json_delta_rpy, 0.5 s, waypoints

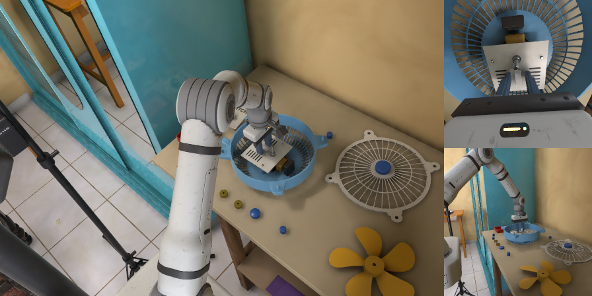R 582 243 58, 1 0 -100, -100 -1 -1, 30. Camera 20 -334 1095, 36 51 -78, 68 -72 -16

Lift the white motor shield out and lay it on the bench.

{"arm": {"position": {"x": -0.6, "y": 0.3, "z": -1.0}, "grip": 0.00}}
